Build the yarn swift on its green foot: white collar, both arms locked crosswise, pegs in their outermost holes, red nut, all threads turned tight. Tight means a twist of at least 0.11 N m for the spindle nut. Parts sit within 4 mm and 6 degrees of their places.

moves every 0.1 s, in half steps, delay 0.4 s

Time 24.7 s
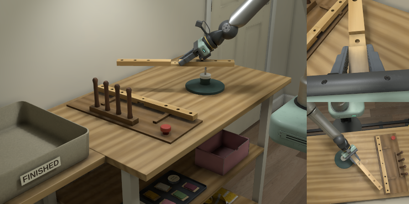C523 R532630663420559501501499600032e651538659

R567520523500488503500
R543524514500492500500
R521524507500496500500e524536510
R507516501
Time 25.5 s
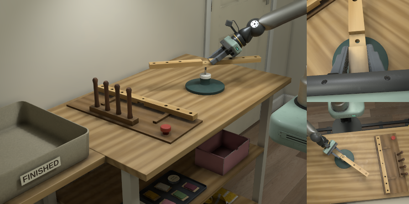C523 R558635673420559487484500599032e687564668

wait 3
R500500500
R500504500
R500508500
R500512500
R500514500
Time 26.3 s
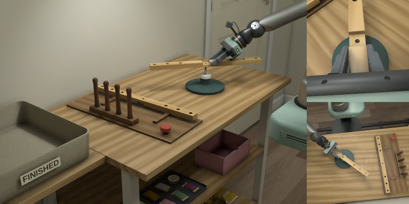C523 R558635673420559488484500599032e687564668

R500514500
R500512500
R500512500
hold
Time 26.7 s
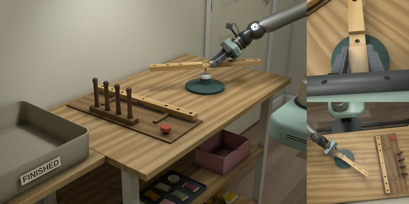C523 R558638673420559488484500599032e687565669

hold
hold
R500508500
R500516500
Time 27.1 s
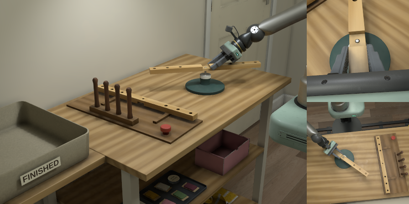C523 R558641673420559488484500599032e686566670

R500518500
R500516500
R500512500
R500506500500500500524
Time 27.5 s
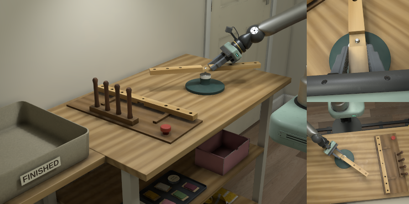C523 R558642673420559488484500599032e685567670

hold
hold
hold
hold
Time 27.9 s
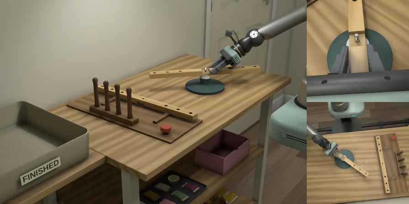C523 R558645673420559488484500599037e685569672

hold
R507484501
R513468501
R508456494500502500500
R496452485500506500500
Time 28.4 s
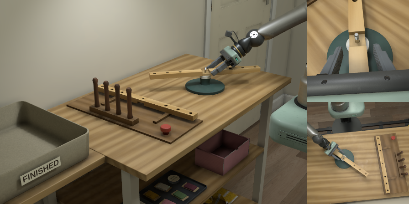C523 R558645673420559488484500599056e685569671

R473458465500512500500
R450470448500516500500
R431482436499520499500
R427490432499524499500
